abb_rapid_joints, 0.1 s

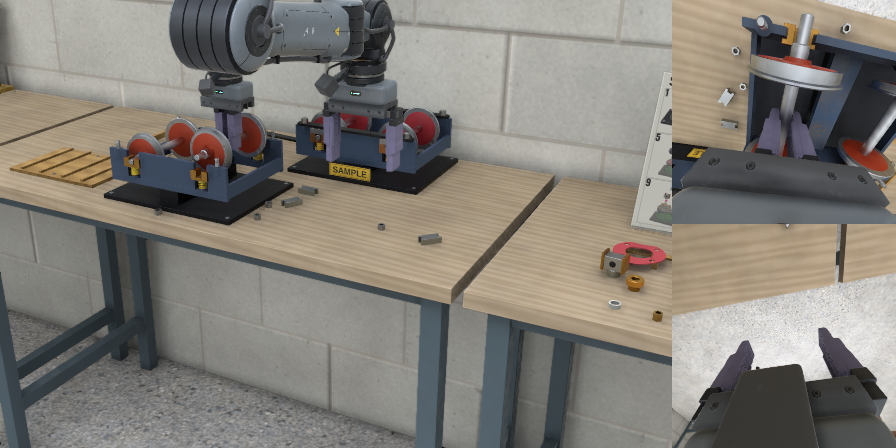R joints -50 1 -1 137 2 -87 -1, 159 -247 210, 0 0 -100, 0 -100 0, 94. L joints 54 32 -98 93 -62 -31 145, 358 146 122, 0 0 -100, 1 100 0, 15. Torso joints 698. Base. Camera -991 -812 638, 81 43 -39, 47 -88 0
T_ROB_R: MoveAbsJ [-50.0,0.5,-0.7,137.1,2.3,-87.0,-1.2], vmax, fine, tool0;
T_ROB_R: g_MoveTo 94.0;
T_ROB_L: MoveAbsJ [54.1,31.9,-98.3,92.6,-61.9,-30.9,144.7], vmax, fine, tool0;
T_ROB_L: g_MoveTo 15.3;
Set_torso [697.6];
Set_base [0.0,0.0,0.0];

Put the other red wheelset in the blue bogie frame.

T_ROB_R: MoveAbsJ [-49.9,0.6,-0.7,137.0,2.3,-86.9,-1.2], vmax, fine, tool0;
T_ROB_L: MoveAbsJ [54.0,31.8,-98.2,92.3,-61.9,-30.9,144.4], vmax, fine, tool0;
T_ROB_L: g_MoveTo 8.2;
Set_base [0.1,-0.2,0.0];
